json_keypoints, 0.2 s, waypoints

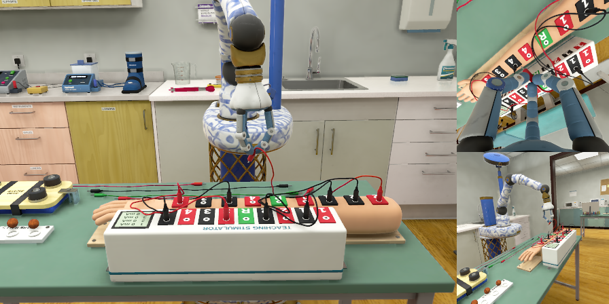R 599 23 1030, 11 5 -99, 91 41 12, 6, tips 0 -15 147, 8 3 144, -8 3 144. Base. Camera 1356 -24 1297, -94 -1 -34, -1 100 -2
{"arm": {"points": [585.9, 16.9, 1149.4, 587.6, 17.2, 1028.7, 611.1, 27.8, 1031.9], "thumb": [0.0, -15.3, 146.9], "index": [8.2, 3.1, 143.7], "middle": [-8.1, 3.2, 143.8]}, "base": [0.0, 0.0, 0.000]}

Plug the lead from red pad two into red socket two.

{"arm": {"points": [597.1, 32.5, 1156.8, 626.1, 42.2, 1040.3, 644.2, 47.7, 1047.0], "index": [0.8, 2.5, 140.4], "middle": [-0.7, 1.7, 140.3]}, "base": [0.0, -0.1, 0.000]}
